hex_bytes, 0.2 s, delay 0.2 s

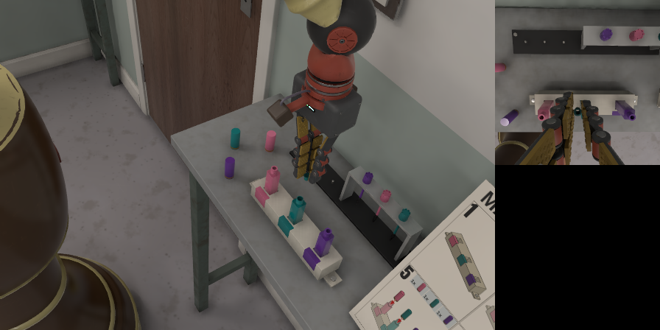R 144 591 508, 4 100 1, 58 -2 -81, 10. Base. Camera 729, 5 76 65, 100 -7 0

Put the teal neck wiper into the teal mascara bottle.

7F58118487F7809813F0D800800800
